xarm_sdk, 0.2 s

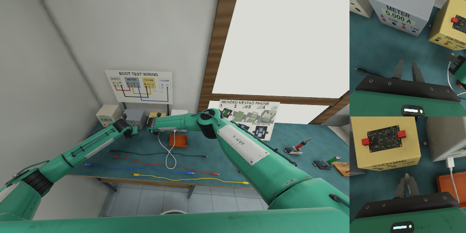R 703 104 50, 42 -5 -91, -10 -100 0, 12. L 643 273 101, 42 2 -91, 6 -100 1, 25. Base. Camera 138 0 775, 71 -3 -71, -3 -100 0
right.set_servo_cartesian([702.5, 104.0, 49.5, 179.7, -25.1, -5.6])
right.set_gripper_position(91)
left.set_servo_cartesian([643.1, 273.1, 101.3, 179.2, -25.0, 3.9])
left.set_gripper_position(192)
base.move(0.0, 0.0, 0.0)

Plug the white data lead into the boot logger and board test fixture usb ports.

right.set_servo_cartesian([704.1, 102.5, 48.8, 179.7, -25.0, -5.6])
right.set_gripper_position(0)
left.set_servo_cartesian([643.1, 273.5, 101.4, 179.2, -25.0, 3.9])
base.move(0.1, -0.1, 0.0)
